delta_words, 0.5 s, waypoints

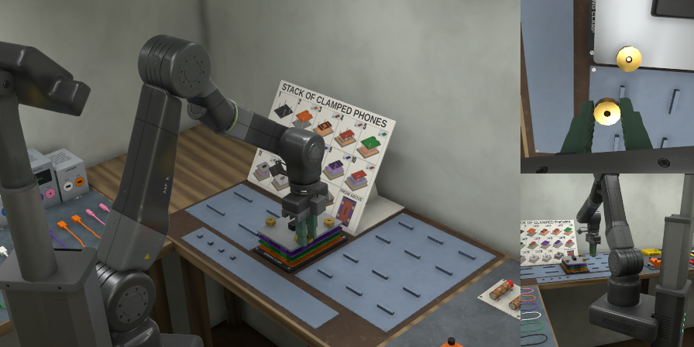R 43 936 1424, 0 100 0, 65 0 76, 25. Camera 1038, -3 47 88, 100 7 0

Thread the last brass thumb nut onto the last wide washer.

R left 6 away 126 ccw 45 close 9
